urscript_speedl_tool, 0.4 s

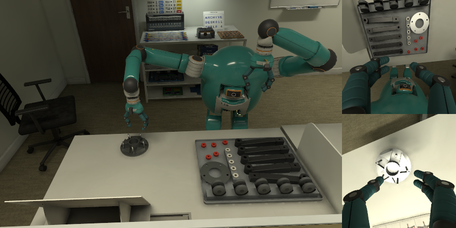R -201 729 965, 1 100 -1, 96 -1 -27, 65, tips 0 -42 146, 12 40 147, -12 40 147. L 349 470 875, 0 100 0, -99 0 15, 45, tips 0 34 146, 12 -29 147, -12 -29 147. Base. Camera 872, -2 56 83, 100 3 0

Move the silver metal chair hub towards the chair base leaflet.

speedl(in_tool([-0.028, -0.058, 0.101, 0.00, -0.01, 0.04]), a=5) # right
rq_move(120) # right
set_thumb([0.000, 0.000, 0.000]) # right
set_index([0.000, 0.000, 0.000]) # right
set_middle([0.000, 0.000, 0.000]) # right
speedl(in_tool([0.000, 0.000, 0.000, 0.00, 0.00, 0.00]), a=5) # left
rq_move(169) # left
set_thumb([0.000, -0.012, 0.002]) # left
set_index([0.000, -0.009, 0.003]) # left
set_middle([0.000, -0.009, 0.003]) # left
set_base([0.000, 0.000, 0.000])
